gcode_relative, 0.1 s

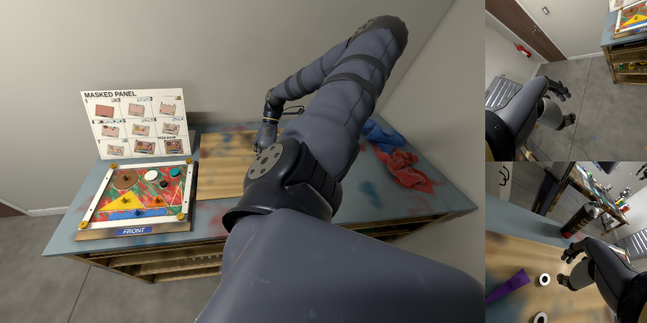R 165 -543 983, 0 1 -100, -8 100 1, 30, tips 15 25 124, 24 69 125, 7 69 125, -10 40 66, -21 39 60. L 375 482 1241, 0 0 -100, -94 34 0, 34, tips 15 -22 124, 24 -72 126, 6 -71 125, -10 -40 66, -22 -39 60. Base. Head -68 49. Camera 79 -72 1498, 25 -61 -75, -93 -38 0

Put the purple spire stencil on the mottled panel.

T1 G91 G1 X-16.8 Y-16.5 Z-4.2 A-0.2 B0.0 C0.8 S29.2
T2 G91 G1 X0.0 Y0.0 Z0.0 A0.0 B0.0 C0.0 S34.2
